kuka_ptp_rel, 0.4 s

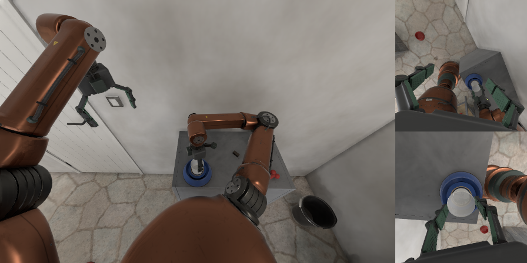R joints 38 84 -25 133 -85 98 -8, 328 -299 132, 0 0 -100, -91 42 0, 76. L joints 124 18 -62 50 110 -115 67, 575 -92 469, 0 0 -100, 0 -100 0, 138. Torso joints 428. Camera 72 -54 825, 47 -45 -76, -69 -72 0

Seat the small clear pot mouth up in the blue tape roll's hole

R: PTP_REL {A1 -2.90, A2 -0.82, A3 -1.62, A4 0.21, A5 -3.90, A6 -2.25, A7 -0.56}
R: GRIP(70.3)
L: PTP_REL {A1 -0.01, A2 0.04, A3 0.01, A4 0.08, A5 0.02, A6 0.01, A7 0.05}
